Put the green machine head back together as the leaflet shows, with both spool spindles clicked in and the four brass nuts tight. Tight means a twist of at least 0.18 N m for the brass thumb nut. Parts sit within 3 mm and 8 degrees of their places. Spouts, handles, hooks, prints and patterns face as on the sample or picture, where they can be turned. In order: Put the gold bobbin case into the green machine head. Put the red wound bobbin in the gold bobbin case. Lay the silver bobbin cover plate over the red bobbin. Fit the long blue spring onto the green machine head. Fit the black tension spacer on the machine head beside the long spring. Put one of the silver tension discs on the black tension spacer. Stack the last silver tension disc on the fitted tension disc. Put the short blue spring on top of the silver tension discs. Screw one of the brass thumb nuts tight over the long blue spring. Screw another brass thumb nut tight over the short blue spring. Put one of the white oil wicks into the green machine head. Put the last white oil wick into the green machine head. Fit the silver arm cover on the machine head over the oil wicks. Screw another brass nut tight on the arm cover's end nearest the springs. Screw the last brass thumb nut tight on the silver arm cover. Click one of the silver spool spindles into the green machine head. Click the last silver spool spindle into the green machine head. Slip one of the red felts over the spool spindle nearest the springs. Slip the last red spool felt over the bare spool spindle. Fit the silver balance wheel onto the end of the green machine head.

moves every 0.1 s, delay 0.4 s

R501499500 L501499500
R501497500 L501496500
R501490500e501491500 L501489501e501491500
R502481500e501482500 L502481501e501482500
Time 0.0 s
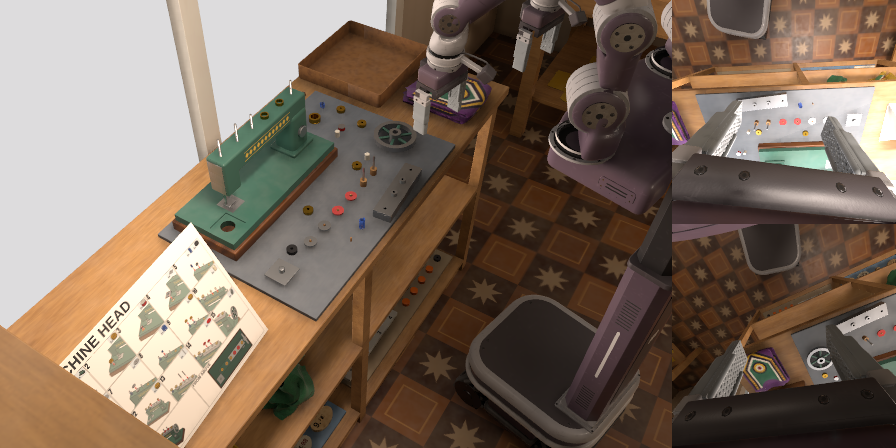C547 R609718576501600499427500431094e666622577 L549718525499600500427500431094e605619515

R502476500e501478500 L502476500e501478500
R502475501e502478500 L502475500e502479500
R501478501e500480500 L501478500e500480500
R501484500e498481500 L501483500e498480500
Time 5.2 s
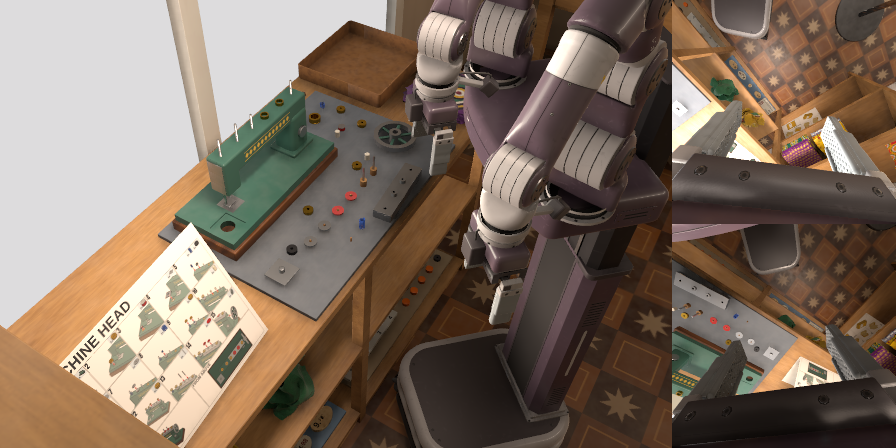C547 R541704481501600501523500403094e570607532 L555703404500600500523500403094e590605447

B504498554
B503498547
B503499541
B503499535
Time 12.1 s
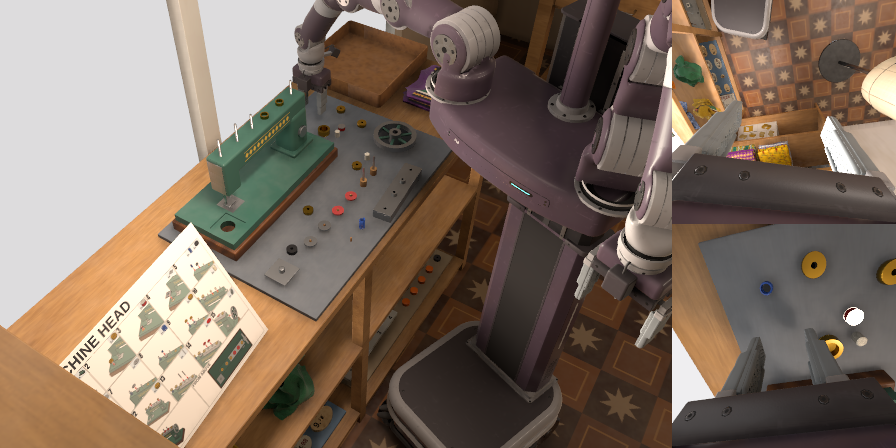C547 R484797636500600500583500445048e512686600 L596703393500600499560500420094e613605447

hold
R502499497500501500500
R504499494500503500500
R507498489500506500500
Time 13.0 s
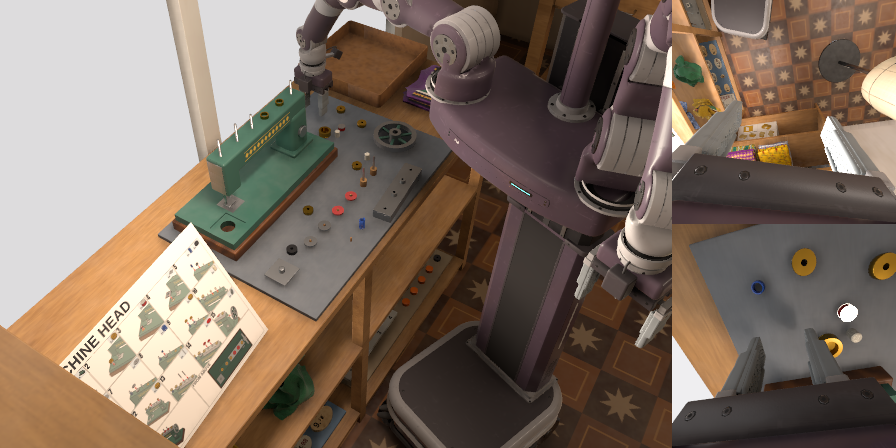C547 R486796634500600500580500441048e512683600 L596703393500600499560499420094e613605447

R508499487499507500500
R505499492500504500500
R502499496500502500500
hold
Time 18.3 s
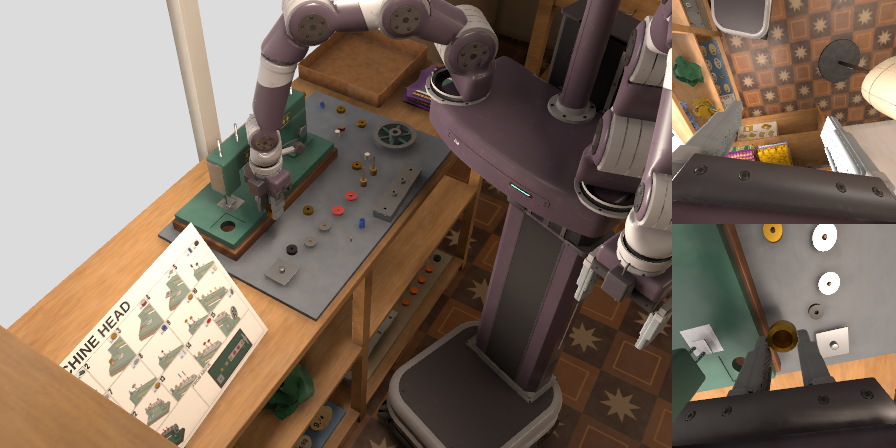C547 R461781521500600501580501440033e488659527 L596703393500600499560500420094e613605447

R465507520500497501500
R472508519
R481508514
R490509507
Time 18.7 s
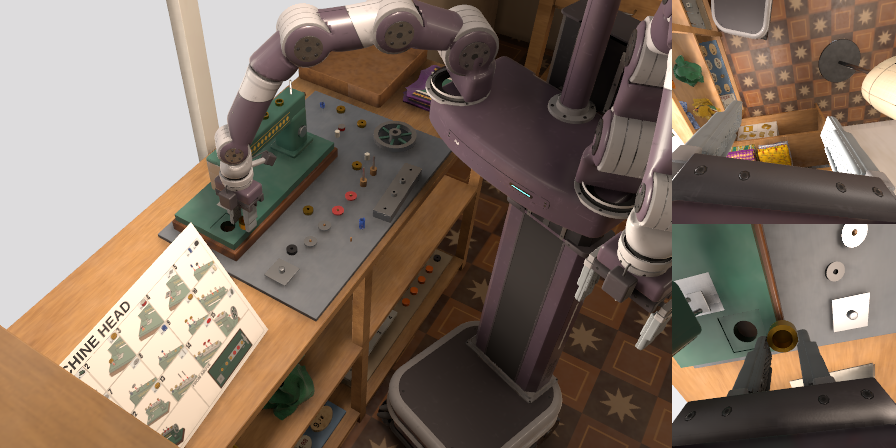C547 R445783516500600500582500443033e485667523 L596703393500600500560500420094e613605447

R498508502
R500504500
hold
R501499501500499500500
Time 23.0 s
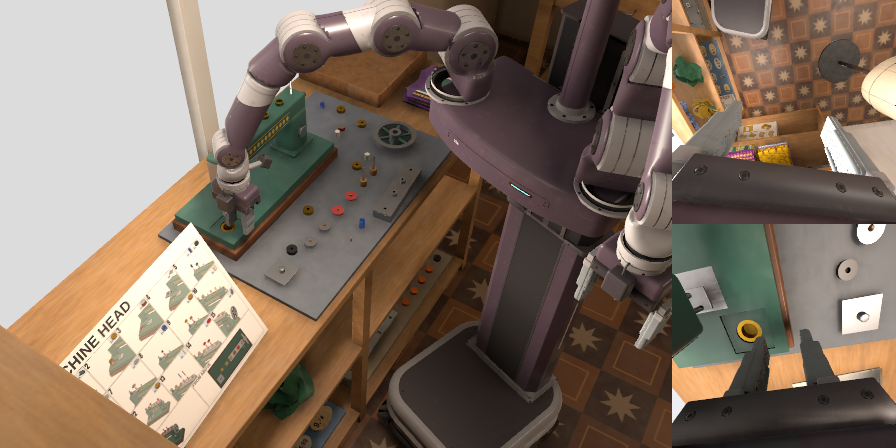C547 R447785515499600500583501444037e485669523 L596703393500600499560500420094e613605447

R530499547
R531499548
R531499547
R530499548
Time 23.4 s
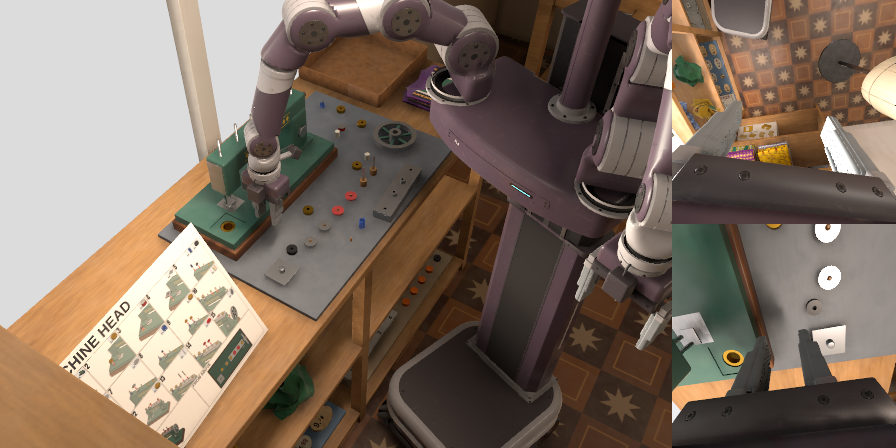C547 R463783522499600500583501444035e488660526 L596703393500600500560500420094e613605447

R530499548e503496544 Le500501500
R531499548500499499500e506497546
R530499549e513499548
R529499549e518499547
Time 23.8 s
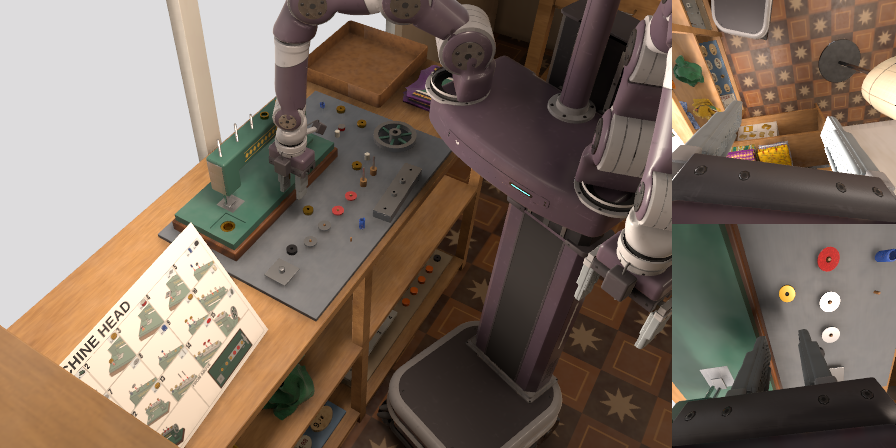C547 R475782540499600500583500444035e490656542 L596703393500600500560500420094e613605447

R529499549e522500546
R528500549e526501544
R525502550e527503542
R521505552e526507540
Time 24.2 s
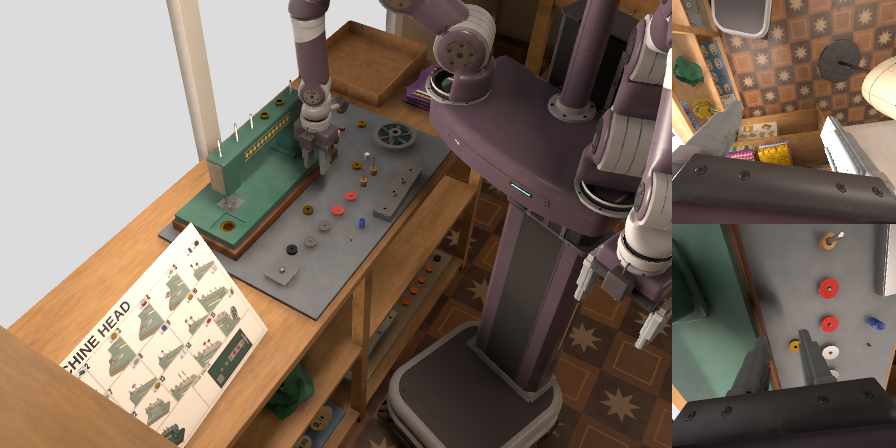C547 R488782560500600499584500445035e494655562 L596703393500600500560500420094e613605447

R516509553e525511537
R509512555e519515535 Le500501500
R503515555e517519531
R497518554e516526523 Le500499500
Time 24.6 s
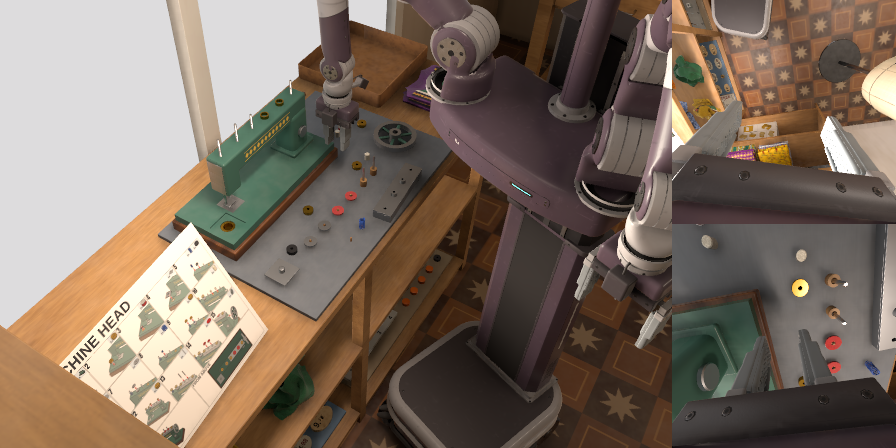C547 R502782584500600499584500445035e505655582 L596703393500600500560500420094e613606447

R494519547
R493517538502500500500
R493513528
R495509518
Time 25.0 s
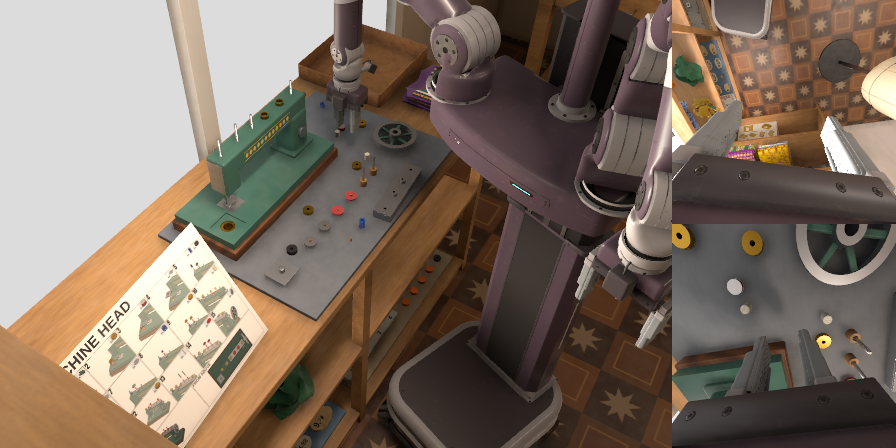C547 R507788606500600499584499445035e514661598 L596703393500600499560500420094e613606447

R497504510
hold
hold
hold
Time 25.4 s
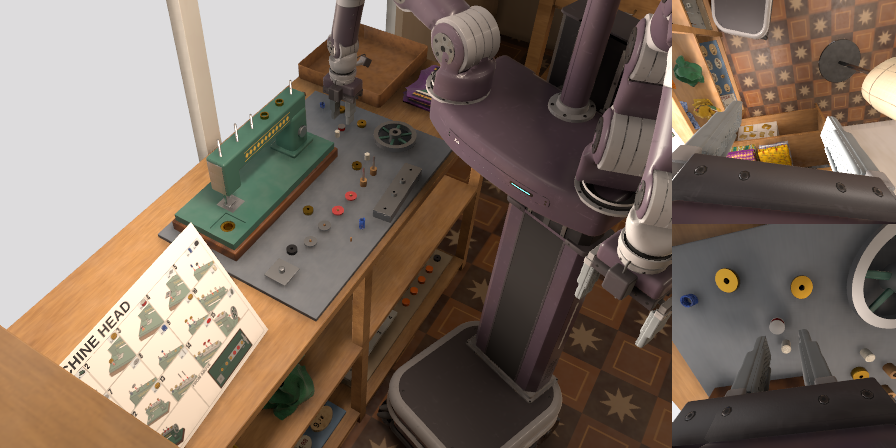C547 R504796623500600499584500445035e518672603 L596703393500600499560500420094e613606447

R500499500500500500500
R500500499
R500503497
R500506495
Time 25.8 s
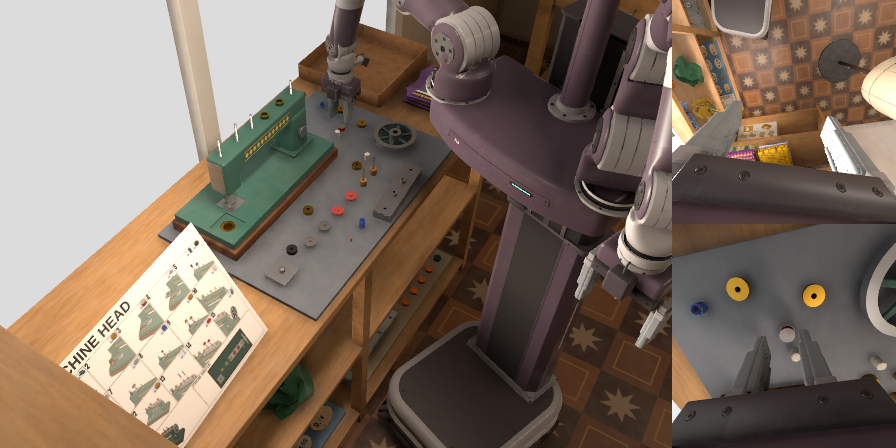C547 R504797626500600500584500445035e518675604 L596703393500600499560500420094e613606447

R499511494
R499514493
R500512495
R500509497
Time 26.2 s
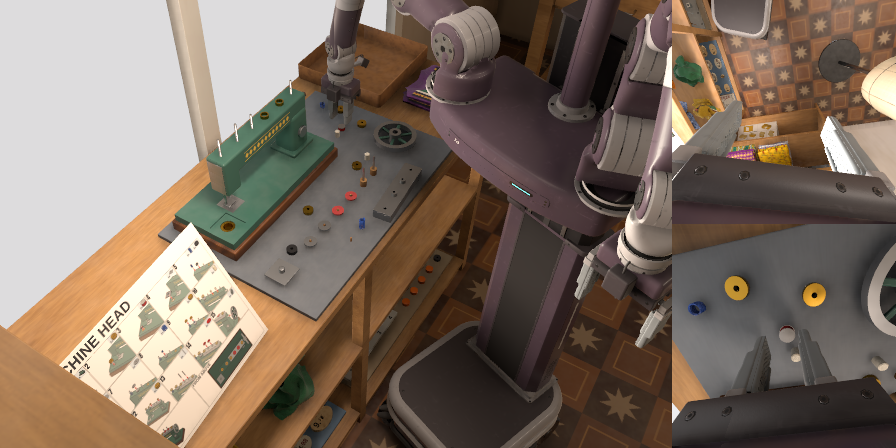C547 R503798625500600500584500445035e518675604 L596703393500600499560500420094e613606447

R500504499
hold
hold
R501499499500500500465
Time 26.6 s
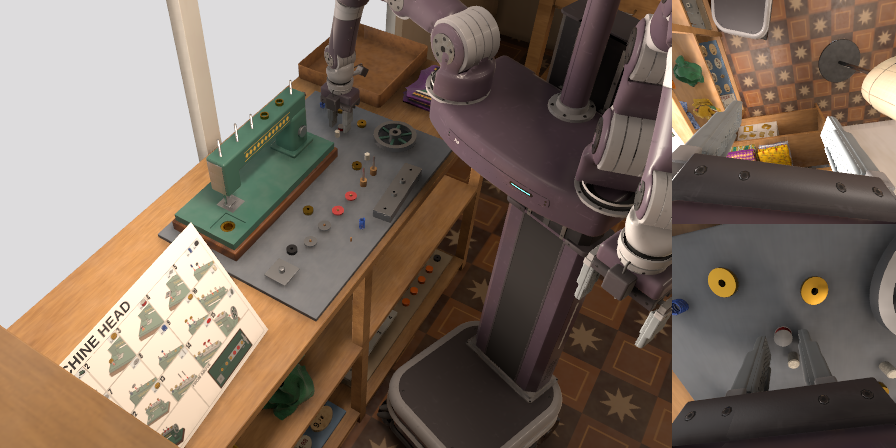C547 R503803623500600500584500445035e517680603 L596703393500600499560500420094e613606447

hold
hold
hold
hold
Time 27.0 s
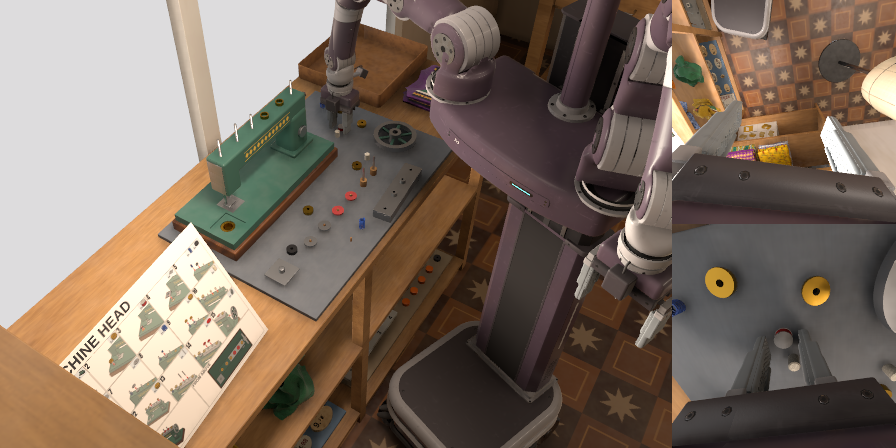C547 R503805623500600500584500445034e517681603 L596703393500600499560500420094e613606447

hold
hold
R500499499
R500499498
hold
R500499499
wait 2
R501494499
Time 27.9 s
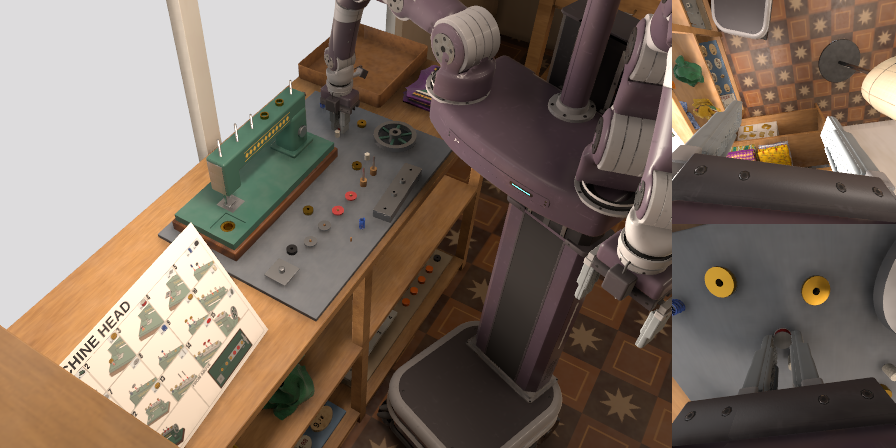C547 R503805623500600500584500445020e517682603 L596703393500600499560500420094e613606447

R501489498
R503484491
R506479484
R510475474
R512473464
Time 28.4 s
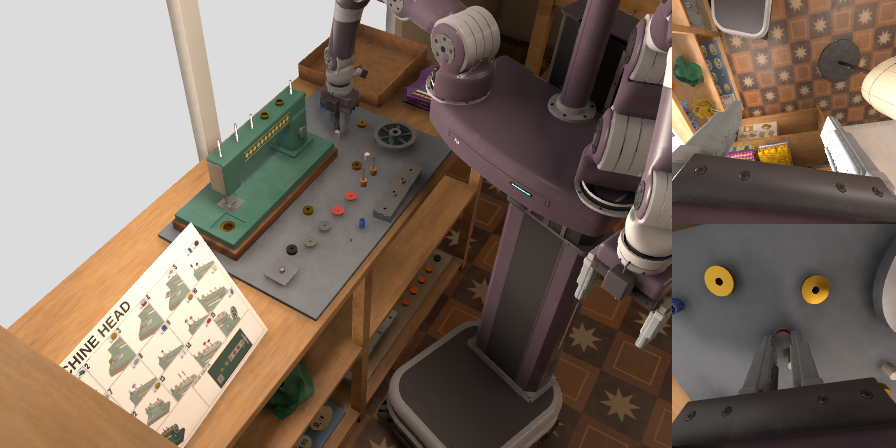C547 R503804623500600500584500445020e516681603 L596703393500600499560500420094e613606447

R511472458
R508474454
R501478451
R493484450
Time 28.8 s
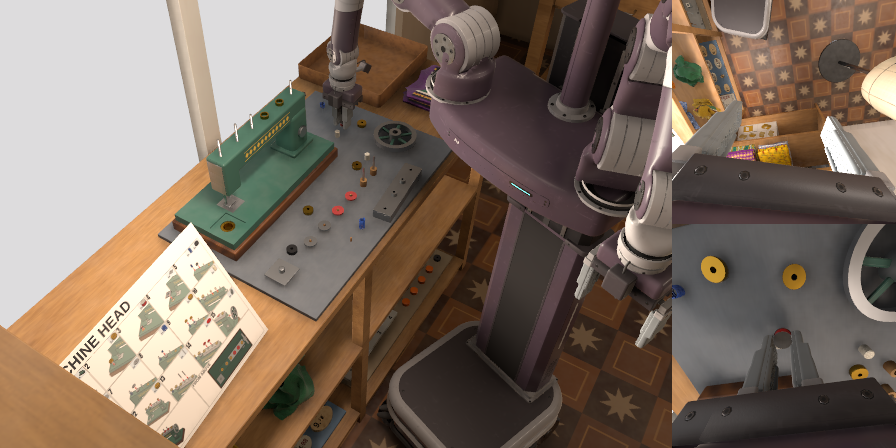C547 R505795616500600500584500445020e516670601 L596703393500600499560499420094e613606447

R483491450
R476496451
R473499452499500501500e469499460 Le500501500
R471500453
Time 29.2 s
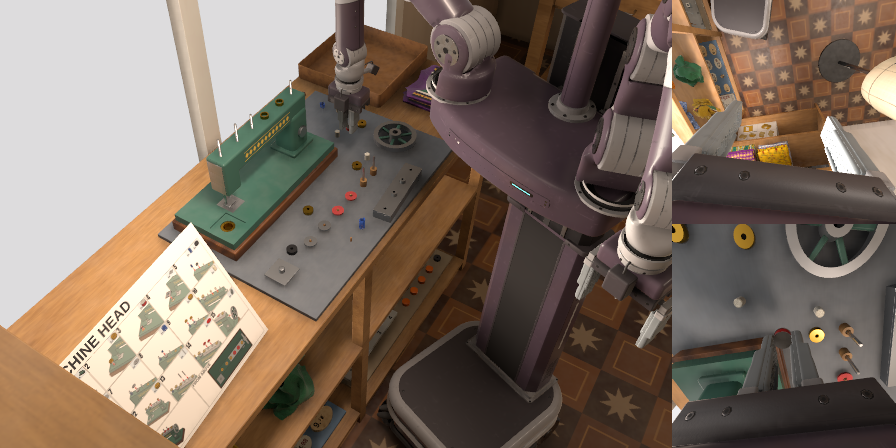C547 R508784597500600500584500445020e512657592 L596703393500600499560499420094e613606447

R471501453
R472501453
R471501454
R471500454
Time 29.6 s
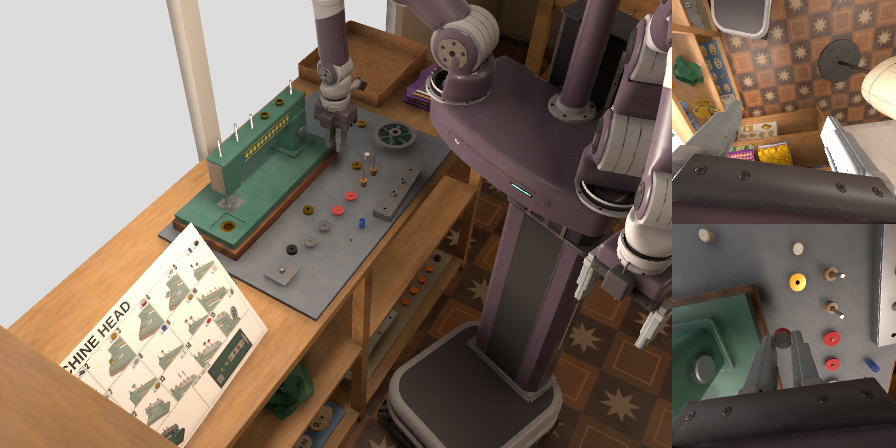C547 R498782576501600501583500445020e499654575 L596703393500600499560499420094e613606447

R471500453
R471500454e498505458 Le500499500
R470500454e500506460
R470499454e499507462
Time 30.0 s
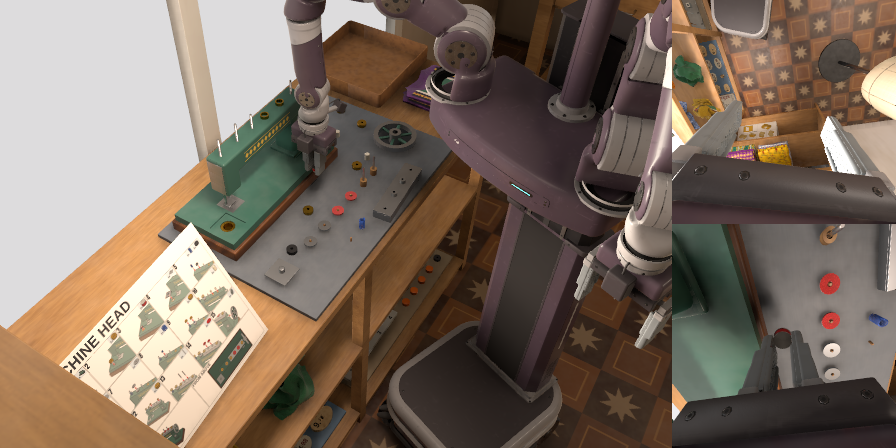C547 R486782556500600501583500445020e490655555 L596703393500600499560499420094e613606447

R471500453 Le500499498
R472501454
R470501460
R469502469
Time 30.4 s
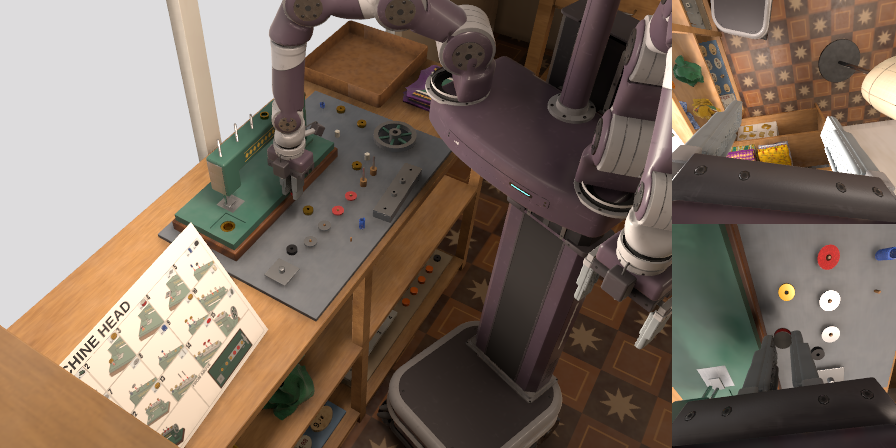C547 R473783536500600501583500445020e488657536 L596703393500600499560499420094e613606447

R466503484
R463505499
R462507512
R464508520
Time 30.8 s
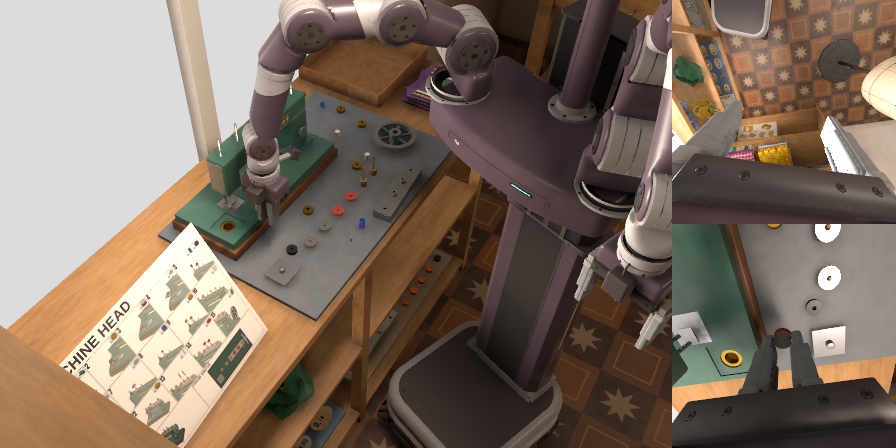C547 R460783517500600501583500445020e487662523 L596703393500600500560500420094e613605447

R472508519
R482509514
R491509508
R497508503
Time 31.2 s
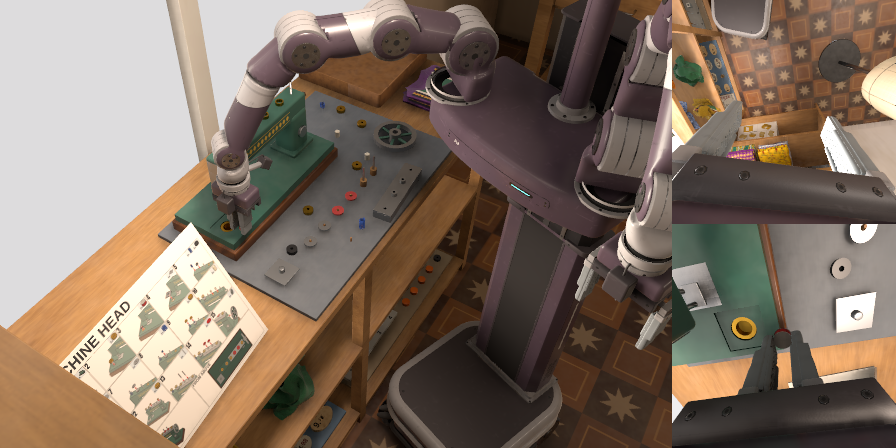C547 R444786515501600500584499445020e484672523 L596703393500600500560500420094e613605447

R500505500
hold
hold
hold
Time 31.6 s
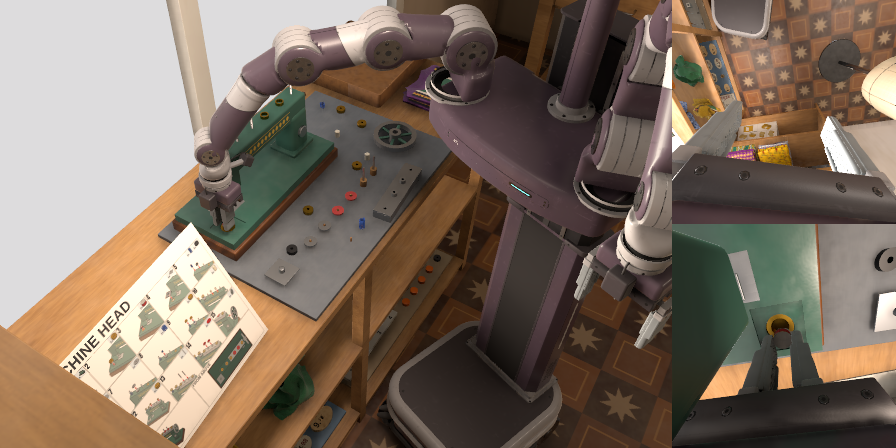C547 R435790521501600500584499445020e482682528 L596703393500600499560500420094e613605447

hold
hold
hold
R501499501
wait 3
R502499501
R503499502
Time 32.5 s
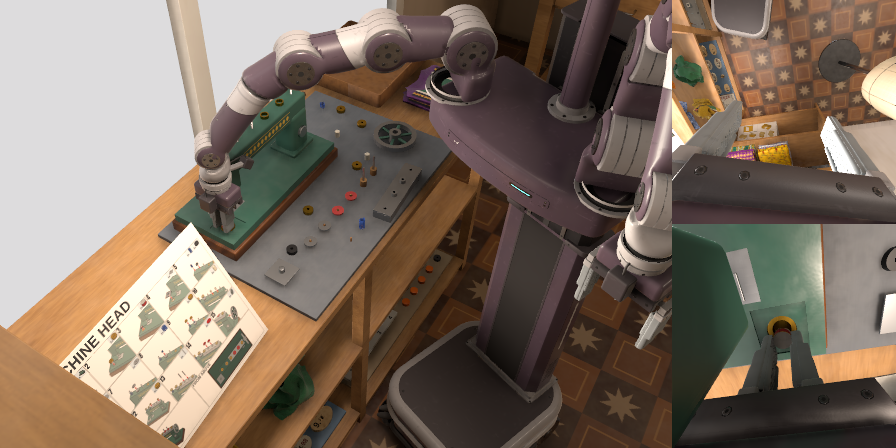C547 R435792522500600500584500445020e482683528 L596703393500600499560500420094e613605447

R503499503500501500500
R503499503
R502500502
R502501501
R501502501
R501503500
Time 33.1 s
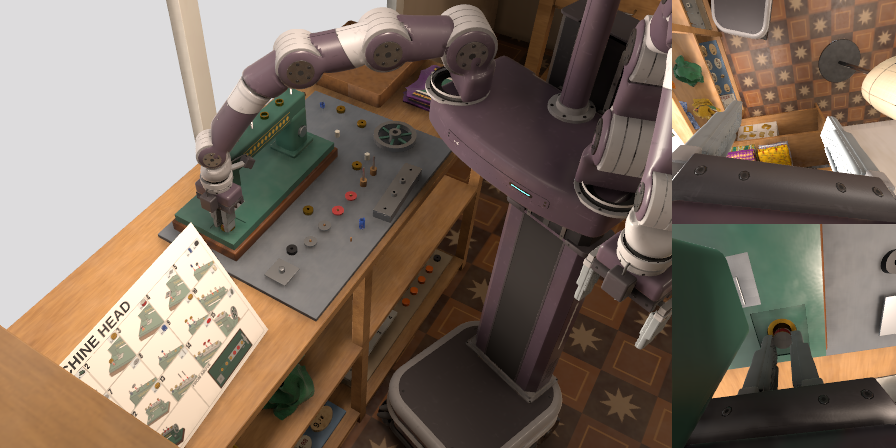C547 R435792522500600500583500445020e482683528 L596703393500600499560500420094e613605447

R501502500
R501502500
hold
hold
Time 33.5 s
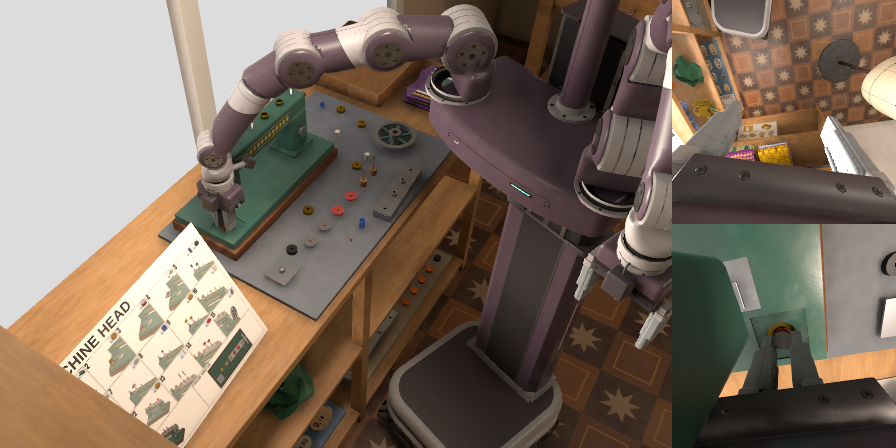C547 R436793523500600500583500444020e482683528 L596703393500600499560500420094e613605447

hold
R502500500500500500511
hold
R501499501
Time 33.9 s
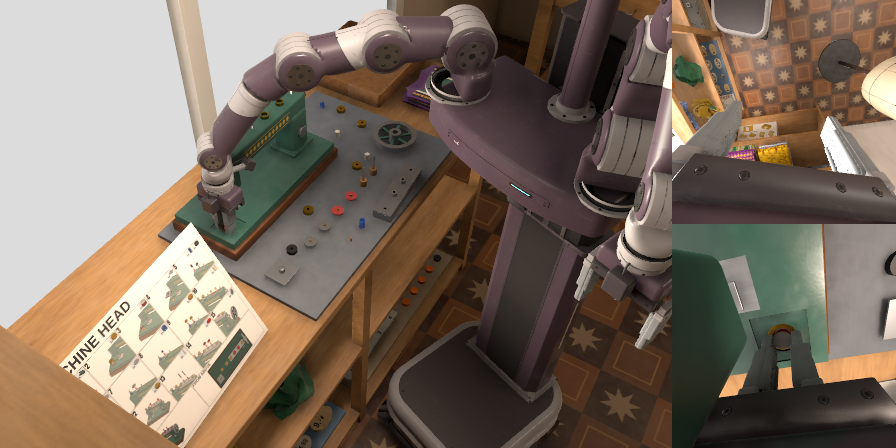C547 R436794523500600500583500444020e482685528 L596703393500600499560500420094e613605447

hold
R501496500
R501492500
R503489498
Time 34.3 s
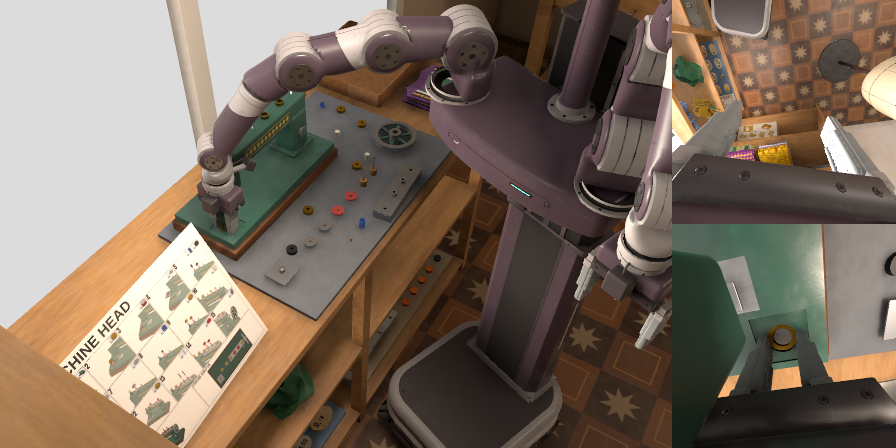C547 R436794523500600500583500444031e482685528 L596703393500600499560500420094e613605447

R507488495
R514492490
R521498483
R528502476500500500497
R534504471
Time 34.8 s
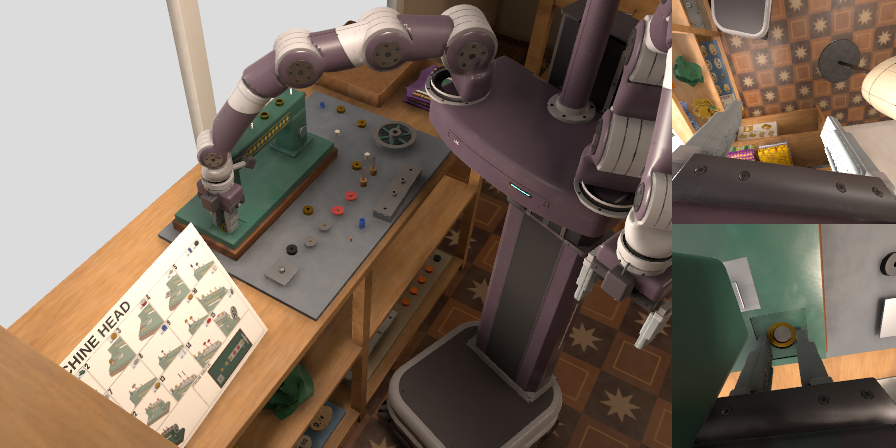C547 R436792522500600500583500444031e482682528 L596703393500600499560500420094e613605447

R538505468
R539505468499499500500
R535504471
R529503476
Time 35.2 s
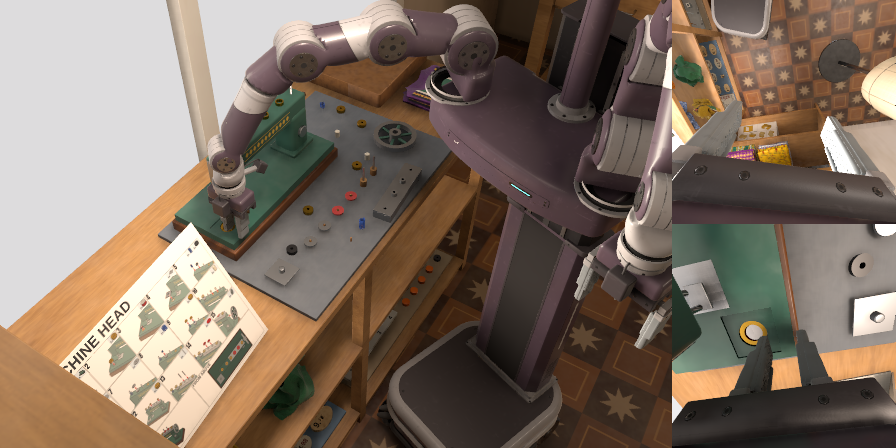C547 R444791515500600500583500444031e484676523 L596703393500600499560500420094e613605447

R522503483
R514502489
R508501495
hold
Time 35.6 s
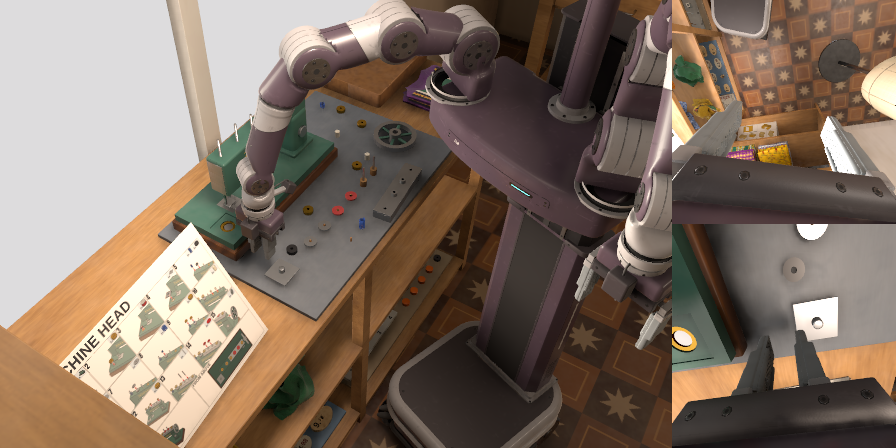C547 R460793502499600500584501445028e488672511 L596703393500600500560500420094e613605447

R501499500
hold
hold
R501503501
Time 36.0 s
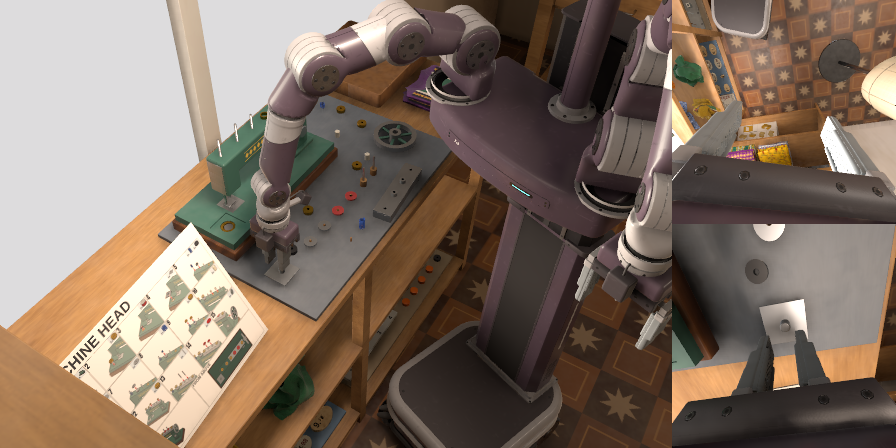C547 R467794496499600500583501445028e490671506 L596703393500600500560500420094e613605447

R501508501
R501513501
R501516500
R501514500500501500500
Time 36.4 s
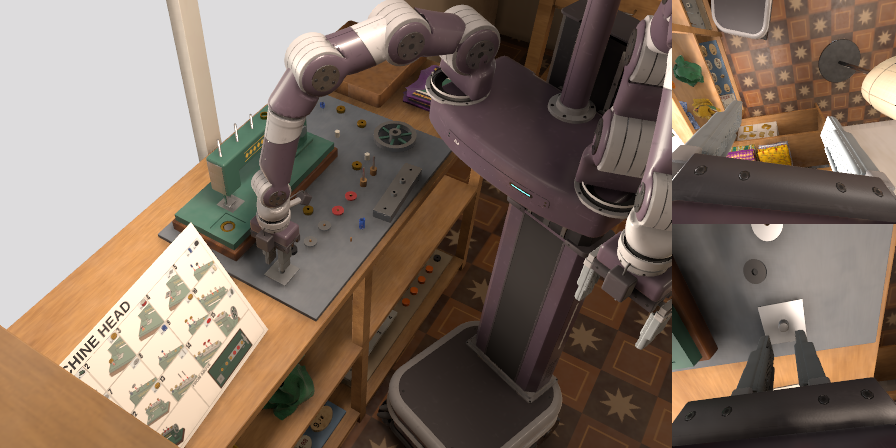C547 R467794496500600500584500445028e490671506 L596703393500600500560500420094e613605447

R501510500
hold
R501500501
hold
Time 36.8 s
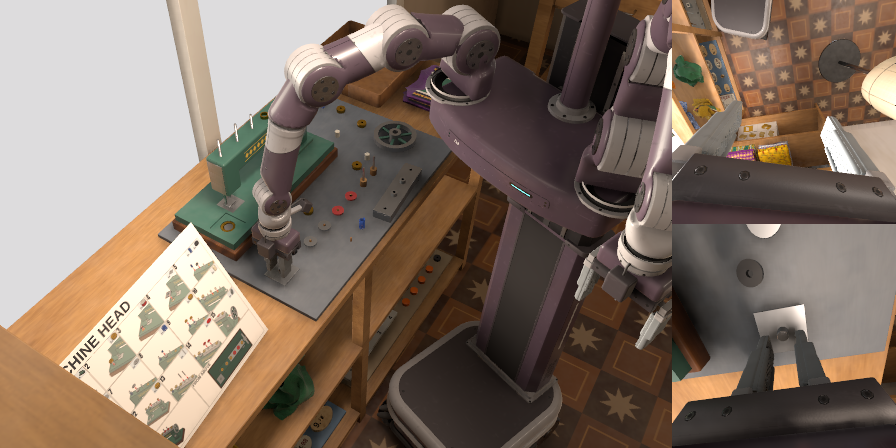C547 R467801496500600500583500445028e490677506 L596703393500600500560500420094e613605447

hold
R500499501499500500473
hold
R501499500
hold
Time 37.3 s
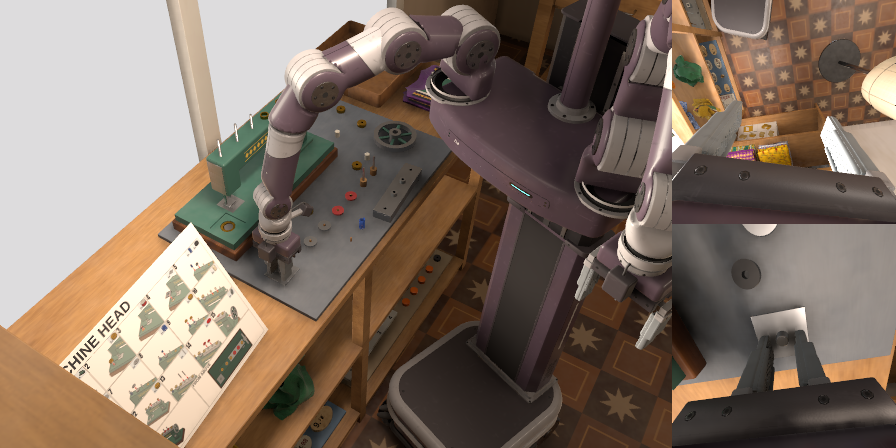C547 R467802496500600500583500444028e490680506 L596703393500600500560500420094e613605447

hold
hold
R501496501
R500491501
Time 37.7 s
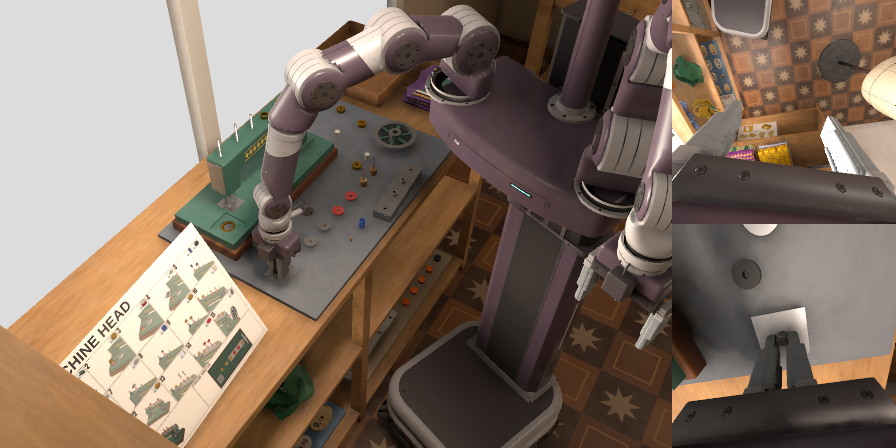C547 R467802496500600500583500444013e490679506 L596703393500600500560500420094e613605447

R496486505
R491483509
R483483516
R476483522501500500500
R471482527
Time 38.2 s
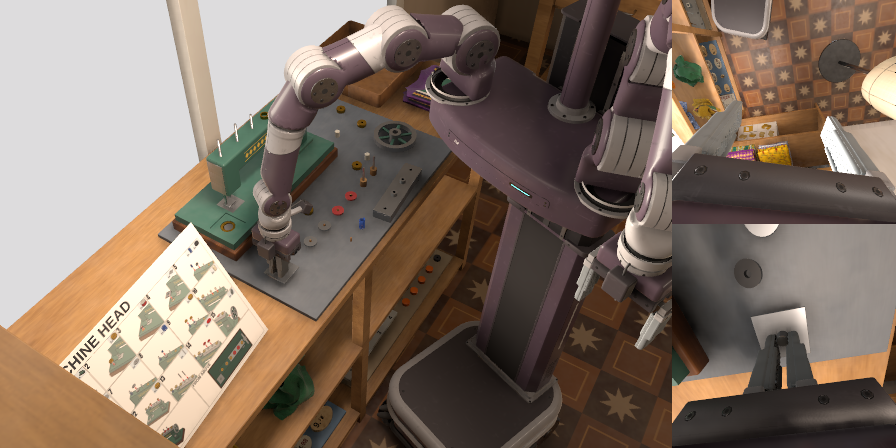C547 R467800496500600499583500444013e490678506 L596703393500600500560500420094e613605447

R468482530
R466483530
R466486529501499500500
R469490526
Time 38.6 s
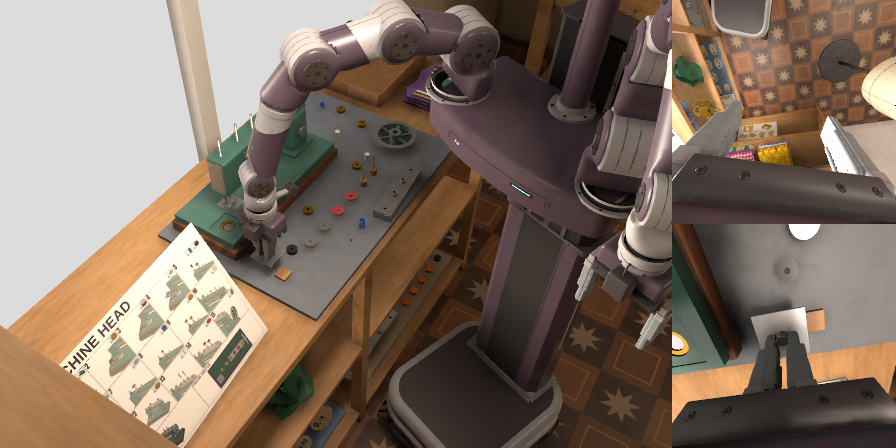C547 R458793504500600500583500444013e488673512 L596703393500600500560500420094e613605447

R474495521
R481500515
R487504510
R494507505
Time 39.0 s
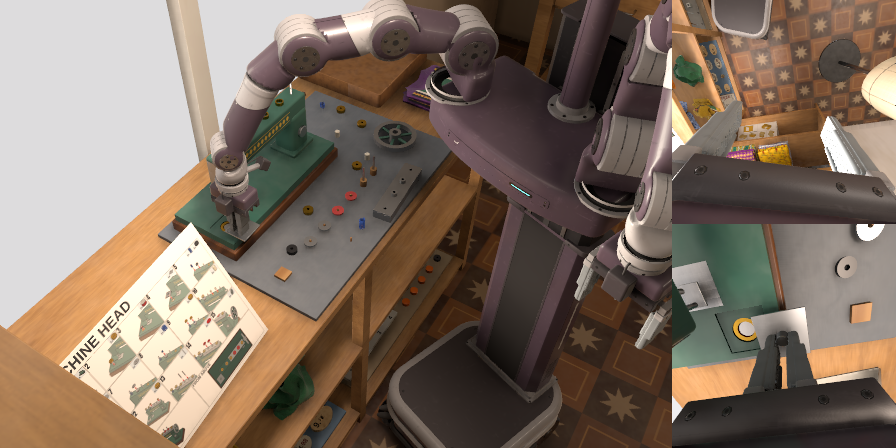C547 R443786516501600500584499445013e484672523 L596703393500600500560500420094e613605447

R499507501
hold
R501500500500500501500
hold
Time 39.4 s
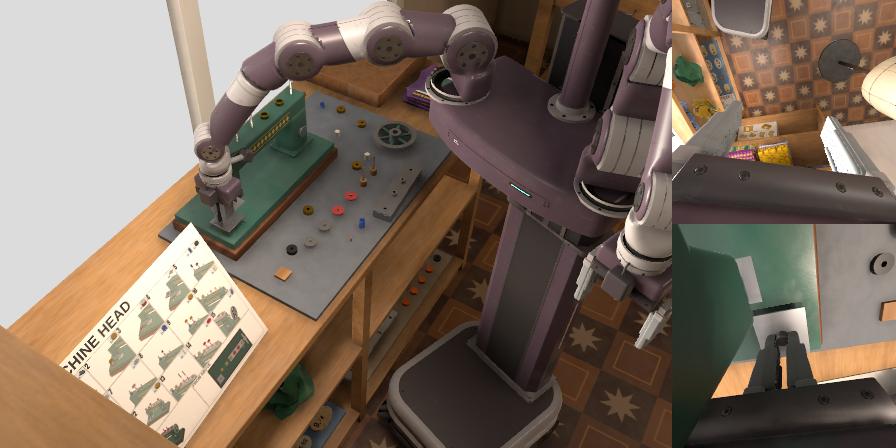C547 R435788522501600500584499445013e482678528 L596703393500600499560500420094e613605447

hold
hold
R501499500
R502500500500501500500
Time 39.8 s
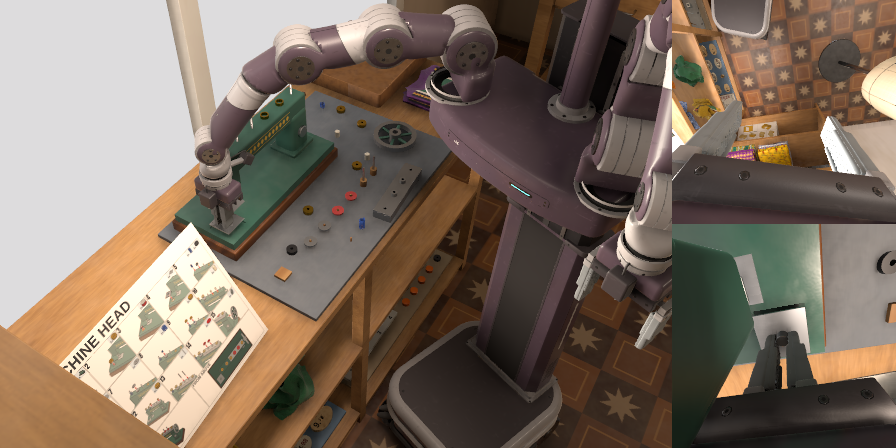C547 R435790522500600500584500445013e482681528 L596703393500600499560500420094e613605447

R502501500
R502502500
R501502500
R501503500
R501503500
R501502500
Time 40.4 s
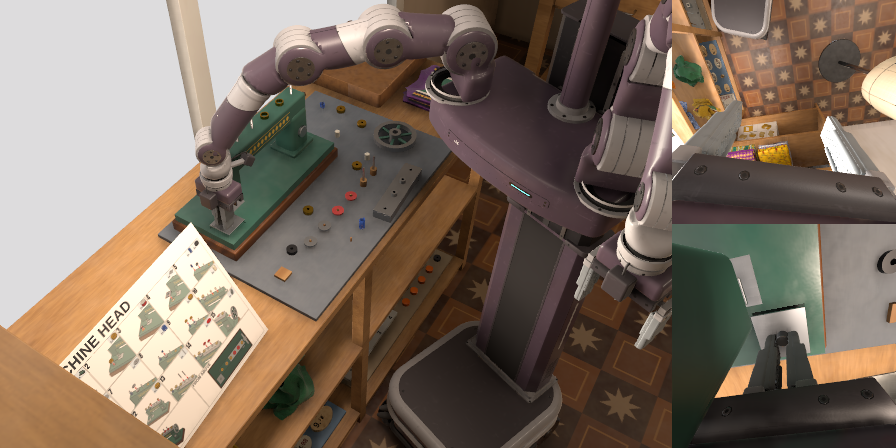C547 R435790522500600500583500444013e482681528 L596703393500600499560500420094e613605447

R501501501
hold
R501499500
hold
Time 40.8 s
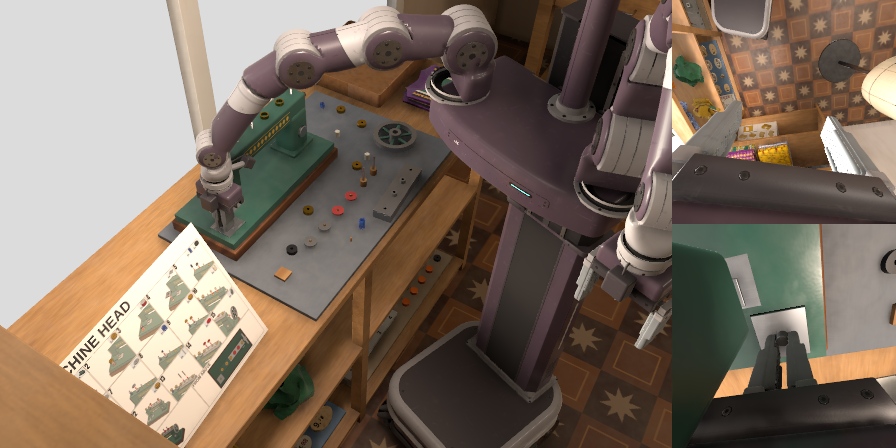C547 R435792522500600500583500444013e482683528 L596703393500600499560500420094e613605447

hold
R501499500500500500512
hold
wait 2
R502496501
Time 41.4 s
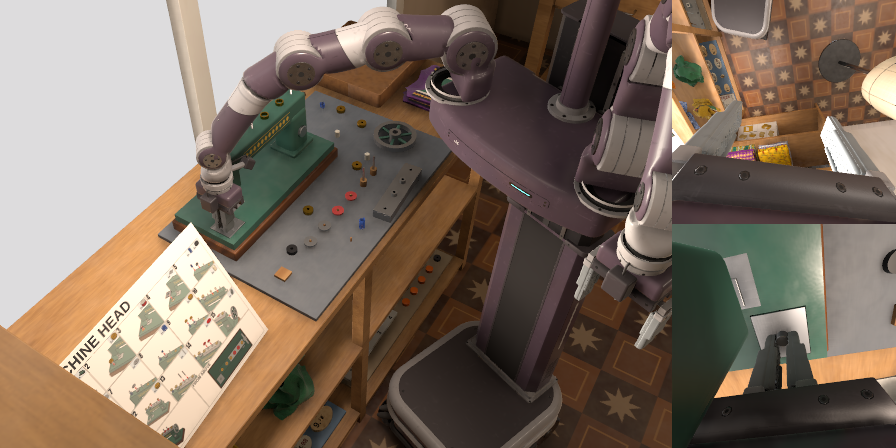C547 R435793522500600500583500444013e482684528 L596703393500600499560500420094e613605447

R502492501
R503488499
R505484496
R512485492500500500504
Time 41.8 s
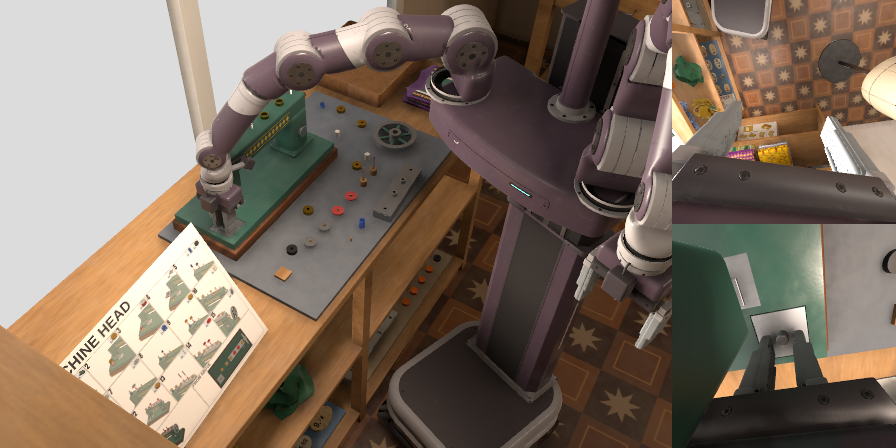C547 R435793522500600500583500444025e482684528 L596703393500600499560500420094e613605447

R521491487
R529496487
R536499493
R541501501
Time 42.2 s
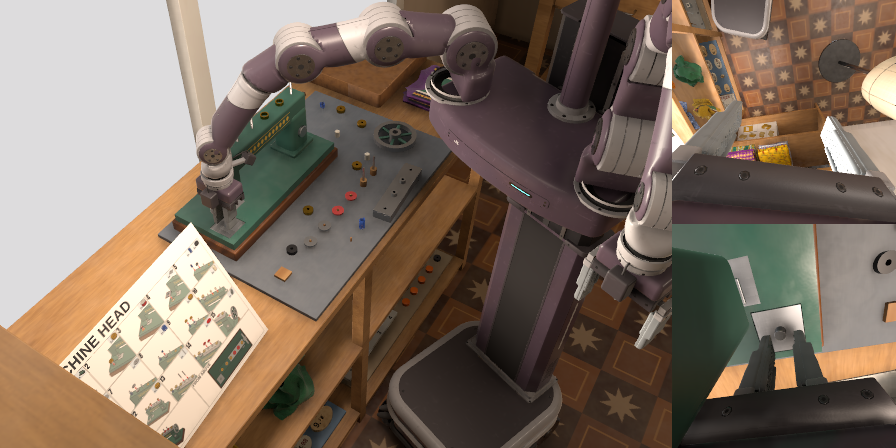C547 R436788522500600500583500444025e482678528 L596703393500600499560500420094e613605447

R547502508
R550503512
R551504513499500499500
R550505513
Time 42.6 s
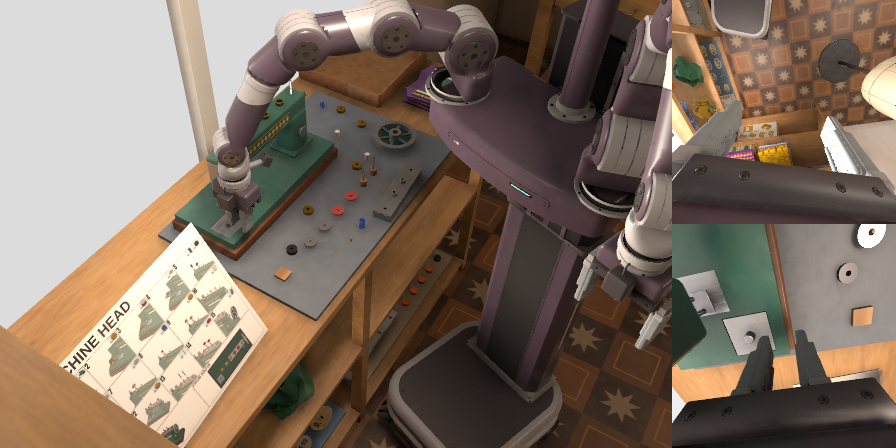C547 R448786517499600500583501444029e485669524 L596703393500600500560500420094e613605447

R550505513
R550504513
R551504512
R551504512
